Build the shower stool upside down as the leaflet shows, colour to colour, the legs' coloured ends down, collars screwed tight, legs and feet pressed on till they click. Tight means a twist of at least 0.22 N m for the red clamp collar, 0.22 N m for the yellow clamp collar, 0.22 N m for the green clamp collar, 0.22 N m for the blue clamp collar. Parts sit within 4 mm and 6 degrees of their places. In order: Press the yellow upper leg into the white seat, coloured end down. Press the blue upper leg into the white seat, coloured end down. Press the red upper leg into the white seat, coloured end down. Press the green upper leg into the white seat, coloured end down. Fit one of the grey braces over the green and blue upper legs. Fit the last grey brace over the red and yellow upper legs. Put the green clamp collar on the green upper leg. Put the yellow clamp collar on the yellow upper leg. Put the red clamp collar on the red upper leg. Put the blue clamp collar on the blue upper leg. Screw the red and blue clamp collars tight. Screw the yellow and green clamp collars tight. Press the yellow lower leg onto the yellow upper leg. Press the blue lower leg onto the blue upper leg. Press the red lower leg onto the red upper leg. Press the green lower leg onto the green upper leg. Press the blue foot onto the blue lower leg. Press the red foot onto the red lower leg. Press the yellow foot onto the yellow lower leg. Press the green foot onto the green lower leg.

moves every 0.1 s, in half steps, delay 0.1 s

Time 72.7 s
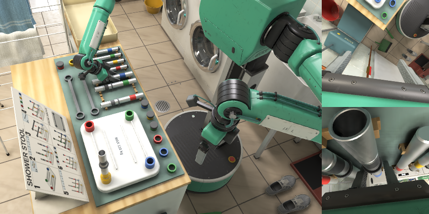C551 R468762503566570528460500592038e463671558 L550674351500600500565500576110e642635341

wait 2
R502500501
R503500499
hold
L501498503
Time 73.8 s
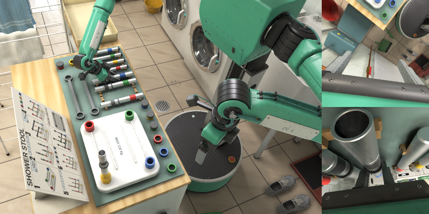C551 R468763502565570528460500592025e463671557 L550674351500600500565500576110e642635341

hold
R501492503496496505500
R497478501491486516500
R497460497488478523500
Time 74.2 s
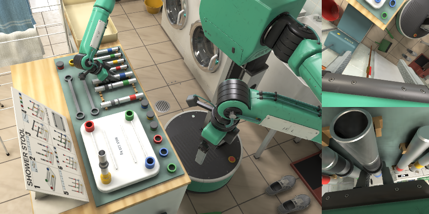C551 R468762502563572528458501591025e463671558 L550674351500600500565500576110e642635341

R496442494487474527500
R502426482485476525500
R506412470484476524500
R513410454482476523500
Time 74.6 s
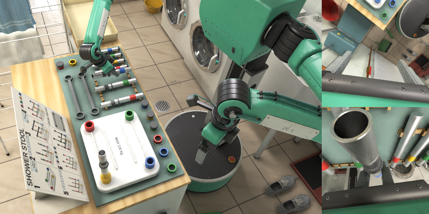C551 R467749500543585530443500582025e462661564 L550674352500600500565500576110e642635341

R518416441482476522500e492456487
R525426426482476522500e489458469
R528436415480476521500
R532448405478476520500
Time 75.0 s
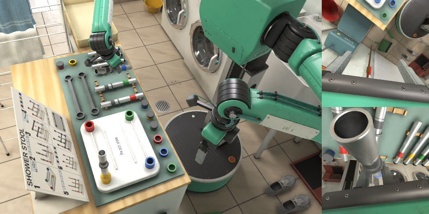C551 R471733487524594524429500571025e460651563 L550674351500600500565500576110e642635341

R534458399477476518500
R536466398477476518500
R539470397475476517500
R540474393473476516500e498490423
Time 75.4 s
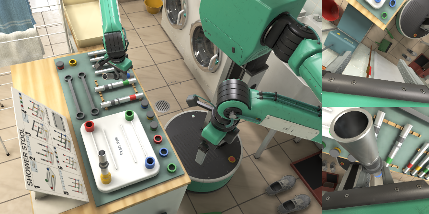C551 R478725466507599512418499557025e459648551 L550674351500600500565500576110e642635341

R540480393474478515500
R540484393475476513500
R540486391473476512500
R540490391473476512500
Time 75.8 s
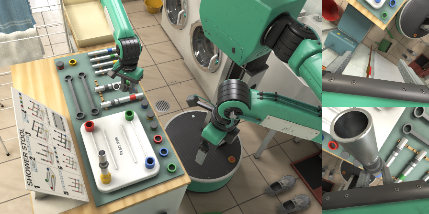C551 R486722443497600494409500542025e459647535 L550674351500600500565500576110e642635341

R540492391471476511500
R541494389472476509500
R543496390470476507500
R543498390470476507500
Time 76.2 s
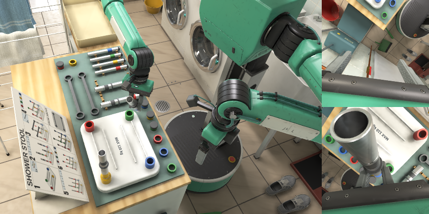C551 R495720419492596474403499526025e461650520 L550674351500600500565500576110e642635341

R542502392470476507500
R542508394469476504500
R540516398470476503500
R537520407470478503500
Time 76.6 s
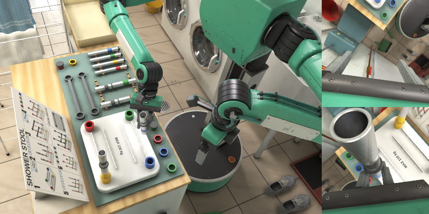C551 R504722396496588453400500509025e466655506 L550674351500600500565500576110e642635341

R532520422470478501500
R524518441468476500500
R516514459469476498500
R509512478475482498500
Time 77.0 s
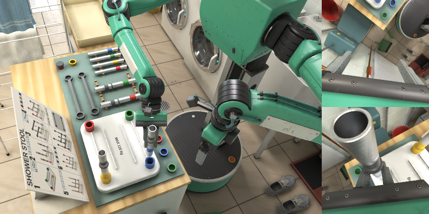C551 R511726380505576436400499492025e471664499 L550674351500600500565500576110e642635341

hold
R499500502496498501500
hold
hold
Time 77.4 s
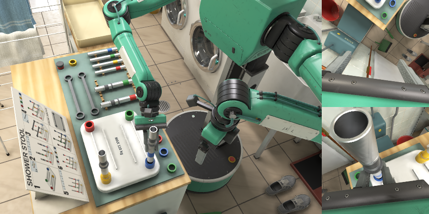C551 R511727378510571430401499486025e471668501 L550674351500600500565500576110e642635341

hold
hold
R498500506
hold
hold
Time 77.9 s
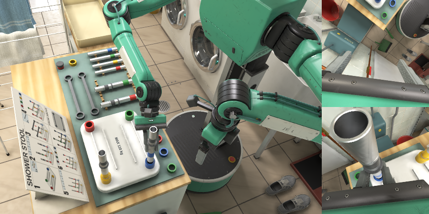C551 R511727378510571430401499486025e471668501 L550674351500600500565500576110e642635341

hold
R506508502
R506516502502500501500
R505518504
